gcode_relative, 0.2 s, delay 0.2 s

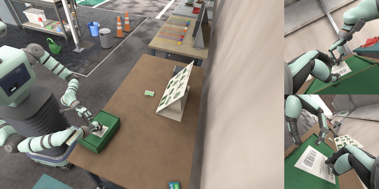R 655 -117 893, 16 27 -95, 47 82 31, 0, tips 11 36 100, 21 39 105, 3 42 106. L 574 -86 906, 53 -45 -72, -79 5 -61, 29, tips 13 -18 105, 18 -60 105, 3 -60 105. Base. Camera 975 -529 1695, -10 69 -72, 98 19 4

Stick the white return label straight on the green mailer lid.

T1 G91 G1 X-1.3 Y0.3 Z-6.1
T1 M100 (thumb) -3.5 -12.0 8.4
T1 M100 (index) -0.8 6.6 2.4
T1 M100 (middle) 0.4 4.1 2.7
T2 G91 G1 X-11.8 Y5.2 Z-0.3 A0.0 B0.0 C0.0 S29.3
